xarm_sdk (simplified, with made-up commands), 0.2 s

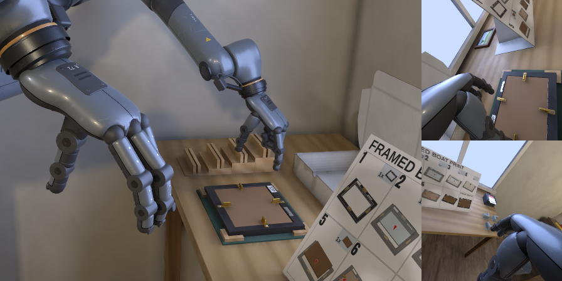R 528 -274 341, 0 0 -100, 100 0 0, 96, tips 17 -13 122, 29 106 123, 6 107 125, -18 107 121. L 501 419 124, -17 2 -99, -98 14 17, 58, tips 17 4 124, 28 -96 125, 6 -44 75, -13 -40 66. Base. Camera 788 -700 587, -32 88 -35, 93 36 5
right.set_servo_cartesian([528.1, -274.3, 340.7, -180.0, 0.0, 90.0])
right.set_gripper_position(850)
right.move_thumb(16.8, -12.7, 121.9)
right.move_index(29.1, 106.0, 123.5)
right.move_middle(5.6, 107.0, 124.6)
right.move_ring(-18.0, 106.8, 121.1)
left.set_servo_cartesian([500.5, 418.9, 124.0, 170.2, 0.0, -98.0])
left.set_gripper_position(511)
left.move_thumb(16.7, 4.3, 123.6)
left.move_index(28.1, -95.9, 125.1)
left.move_middle(5.6, -44.0, 74.8)
left.move_ring(-13.1, -39.9, 66.3)
base.move(0.0, 0.0, 0.0)

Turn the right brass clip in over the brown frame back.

right.set_servo_cartesian([528.3, -274.5, 340.6, -180.0, 0.0, 90.0])
left.set_servo_cartesian([497.7, 456.2, 139.4, 170.2, 0.0, -84.3])
left.set_gripper_position(510)
left.move_thumb(16.8, 4.5, 123.5)
left.move_index(27.6, -95.3, 125.4)
left.move_middle(5.6, -43.9, 74.7)
left.move_ring(-13.0, -39.9, 67.1)
